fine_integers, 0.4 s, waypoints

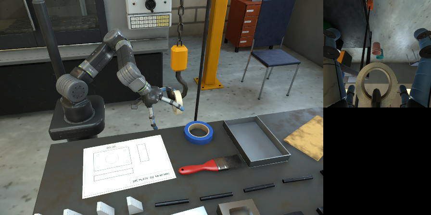R 451 -228 979, 60 0 -80, 56 71 43, 150, tips 0 -103 136, 103 0 135, 0 103 135, -103 0 135. Camera 268 -1032 1608, 16 79 -60, 98 -20 0
45053,-22837,97938,9657,23306,3228,15010,0,-10304,13563,10286,0,13547,2,10286,13547,-10285,0,13547

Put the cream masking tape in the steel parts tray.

45663,-22859,97138,9660,23295,3221,15010,0,-10346,13538,10255,0,13506,1,10255,13507,-10255,0,13506
